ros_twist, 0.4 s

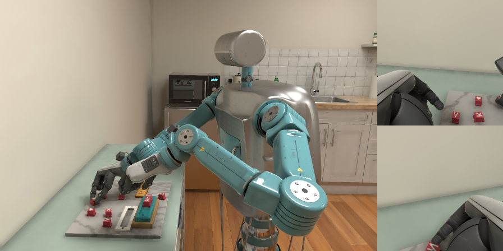R 617 51 39, 51 32 -80, 53 -85 0, 6, tips 15 30 124, 16 57 126, 6 44 64. L 502 214 130, 18 -54 -82, -94 -33 1, 29, tips 15 -16 124, 15 -77 125, 7 -43 74. Base. Camera 548 998 490, -24 -94 -23, -97 24 1

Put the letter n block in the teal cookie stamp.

right_twist: {linear: {x: -0.001, y: 0.001, z: -0.008}, angular: {x: 0.00, y: 0.00, z: -0.08}}
right_gripper: {position: 0.000}
right_thumb: {thumb_x: 0.000, thumb_y: -0.006, thumb_z: 0.002}
right_index: {index_x: 0.000, index_y: 0.008, index_z: 0.003}
right_middle: {middle_x: 0.000, middle_y: 0.000, middle_z: 0.000}
left_twist: {linear: {x: 0.000, y: 0.000, z: 0.000}, angular: {x: 0.00, y: 0.00, z: 0.00}}
left_gripper: {position: 0.028}
left_thumb: {thumb_x: 0.000, thumb_y: 0.000, thumb_z: 0.000}
left_index: {index_x: 0.000, index_y: 0.000, index_z: 0.000}
left_middle: {middle_x: 0.000, middle_y: 0.000, middle_z: 0.000}
cmd_vel: {linear: {x: 0.000, y: 0.000}, angular: {z: 0.000}}
